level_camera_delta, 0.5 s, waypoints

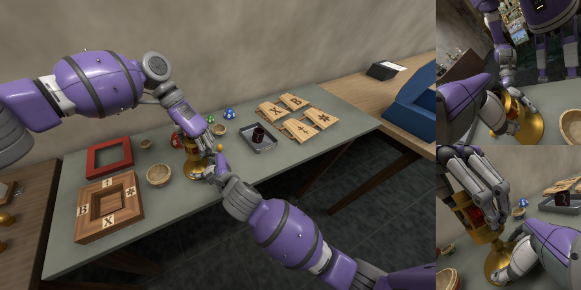R -59 461 313, -75 59 31, 38 -1 93, 49, tips 24 4 124, 18 90 125, 7 45 63, -10 43 56. L -72 368 311, 1 100 -1, -83 1 56, 50, tips 16 -15 124, 21 -80 126, 4 -81 126, -13 -73 122. Base. Head -10 49. Camera 1295, 0 75 66, 100 0 0

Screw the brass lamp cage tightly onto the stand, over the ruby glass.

R500511499498500498485t491513500i498486500m500500500r500500500 L499500503500542501485t500464490i499521496m500513497r500502500 B500500500
